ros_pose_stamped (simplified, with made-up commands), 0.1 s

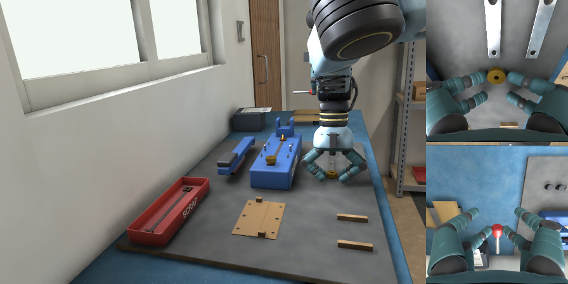R 483 -162 164, 0 0 -100, -24 97 0, 57, tips 19 -37 131, 19 37 131, -19 16 131, -19 -16 131. L 354 199 9, -3 14 -99, -97 -23 0, 28, tips 19 22 109, 19 -22 109, -19 -22 109, -19 22 109. Base. Camera 195 865 336, 56 -77 -30, -82 -56 -10
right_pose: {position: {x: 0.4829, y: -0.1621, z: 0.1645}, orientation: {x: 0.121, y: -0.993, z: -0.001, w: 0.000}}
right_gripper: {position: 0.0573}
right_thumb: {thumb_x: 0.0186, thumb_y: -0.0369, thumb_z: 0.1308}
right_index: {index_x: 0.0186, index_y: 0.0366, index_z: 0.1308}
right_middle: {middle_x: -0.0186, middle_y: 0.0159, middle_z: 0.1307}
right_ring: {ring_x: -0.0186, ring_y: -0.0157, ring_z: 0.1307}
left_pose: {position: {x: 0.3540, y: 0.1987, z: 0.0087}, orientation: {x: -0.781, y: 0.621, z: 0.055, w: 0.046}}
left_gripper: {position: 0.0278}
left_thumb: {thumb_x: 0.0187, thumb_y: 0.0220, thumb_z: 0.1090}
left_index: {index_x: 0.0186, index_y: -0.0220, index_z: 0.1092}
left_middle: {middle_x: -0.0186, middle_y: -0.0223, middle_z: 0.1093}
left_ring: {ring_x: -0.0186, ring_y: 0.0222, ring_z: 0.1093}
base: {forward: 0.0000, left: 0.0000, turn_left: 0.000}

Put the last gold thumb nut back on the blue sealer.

right_pose: {position: {x: 0.4829, y: -0.1620, z: 0.1646}, orientation: {x: 0.121, y: -0.993, z: -0.001, w: 0.000}}
right_gripper: {position: 0.0577}
right_thumb: {thumb_x: 0.0186, thumb_y: -0.0370, thumb_z: 0.1309}
right_index: {index_x: 0.0186, index_y: 0.0369, index_z: 0.1308}
right_middle: {middle_x: -0.0186, middle_y: -0.0010, middle_z: 0.1241}
right_ring: {ring_x: -0.0186, ring_y: 0.0013, ring_z: 0.1235}
left_pose: {position: {x: 0.3540, y: 0.1987, z: 0.0088}, orientation: {x: -0.781, y: 0.621, z: 0.055, w: 0.046}}
left_gripper: {position: 0.0184}
left_thumb: {thumb_x: 0.0187, thumb_y: 0.0170, thumb_z: 0.1089}
left_index: {index_x: 0.0186, index_y: -0.0178, index_z: 0.1092}
left_middle: {middle_x: -0.0186, middle_y: -0.0181, middle_z: 0.1093}
left_ring: {ring_x: -0.0186, ring_y: 0.0180, ring_z: 0.1093}
base: {forward: 0.0001, left: 0.0001, turn_left: 0.000}
